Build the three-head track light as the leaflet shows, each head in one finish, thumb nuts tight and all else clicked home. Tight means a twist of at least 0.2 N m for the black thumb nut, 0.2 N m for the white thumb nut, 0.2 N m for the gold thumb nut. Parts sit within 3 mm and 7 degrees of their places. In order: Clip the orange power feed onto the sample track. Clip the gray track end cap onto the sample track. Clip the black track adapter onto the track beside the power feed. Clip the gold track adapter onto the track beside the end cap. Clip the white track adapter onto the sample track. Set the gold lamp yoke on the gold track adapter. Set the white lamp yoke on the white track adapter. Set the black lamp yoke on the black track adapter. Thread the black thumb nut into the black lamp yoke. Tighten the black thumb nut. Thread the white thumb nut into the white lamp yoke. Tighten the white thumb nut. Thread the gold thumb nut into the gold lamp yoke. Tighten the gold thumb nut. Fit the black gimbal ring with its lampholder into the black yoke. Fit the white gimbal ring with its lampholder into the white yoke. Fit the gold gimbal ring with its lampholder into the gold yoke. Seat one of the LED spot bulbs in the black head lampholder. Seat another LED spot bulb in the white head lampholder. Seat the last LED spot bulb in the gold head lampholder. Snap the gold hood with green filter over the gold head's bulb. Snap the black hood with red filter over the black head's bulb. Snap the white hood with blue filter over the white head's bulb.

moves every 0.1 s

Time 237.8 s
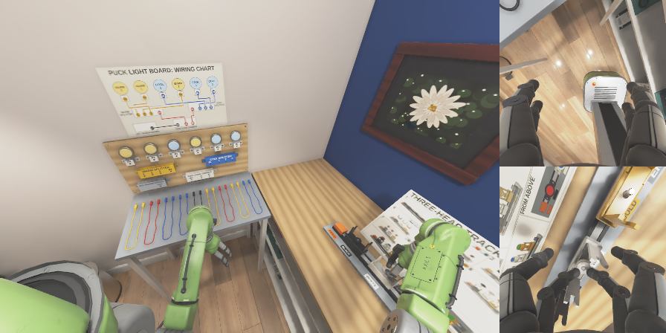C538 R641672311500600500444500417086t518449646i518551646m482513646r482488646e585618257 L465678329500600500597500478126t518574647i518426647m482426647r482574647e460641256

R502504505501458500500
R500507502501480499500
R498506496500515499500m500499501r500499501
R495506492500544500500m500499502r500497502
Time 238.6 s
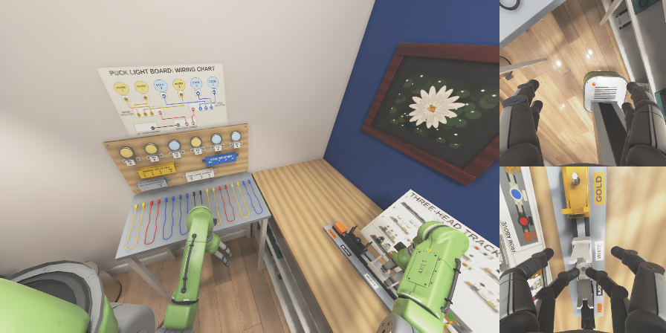C538 R638672310501600501402501481086t518449646i518551646m482511647r482487647e584622256 L466678329500600500597500478126t518574647i518426647m482426647r482574647e461641257

R490507500499563500500m500503502
R491506502499560500500
R493502502499544501500
R497498501499522501500m500503499r500501499
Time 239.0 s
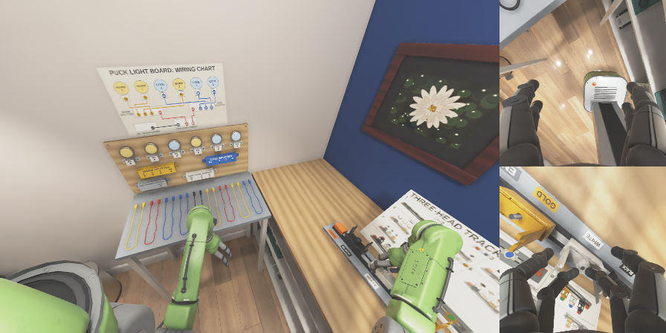C538 R635672310501600500413501549086t518449646i518551646m482511647r482486648e582626256 L466678329500600500597500478126t518574647i518426647m482426647r482574647e460641256

R502497498499487501500m500505498r500503498
R505498496500457500500
R507498496500443500500m500501500r500501499
R508499498500439500500m500499501r500499500
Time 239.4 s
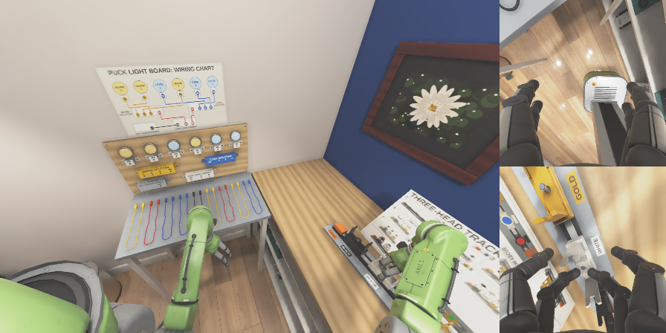C538 R637671309500600500400500491086t518449646i518551646m482515646r482488646e583623255 L465678328500600500597500478126t518574647i518426647m482426647r482574647e460641256

R508498502500439500500m500498501r500499501
R507499504500439500500
R506499506501439499500
R505500506501442499500
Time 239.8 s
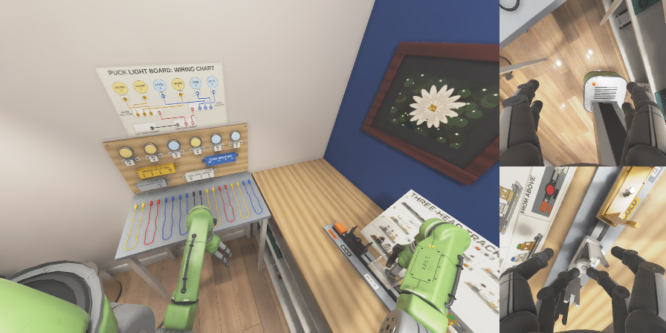C538 R640672311500600500444500417086t518449646i518551646m482513647r482487647e585619257 L465678329500600500597500478126t518574647i518426647m482426647r482574647e460641256

R503504504500458499500
R501508501500480500500
R498507496500514500500
R496506492500544500500m500500501
